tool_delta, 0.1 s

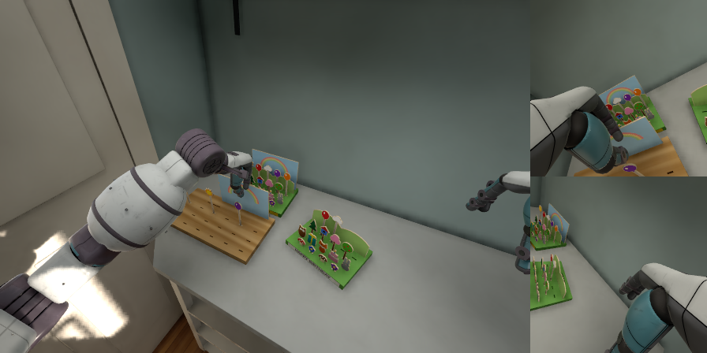R 444 362 306, 0 100 0, 13 0 99, 119, tips 21 -14 152, 30 130 154, 6 130 155. L -69 489 580, 5 99 11, -35 12 -93, 3, tips 21 -41 153, 24 -75 155, 9 -54 92. Base. Head 7 37. Camera 685, 0 61 79, 100 0 0

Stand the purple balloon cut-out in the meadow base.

R500500500500500500500 L475505514500499497499t500500500i500500500m500501500 B500500500
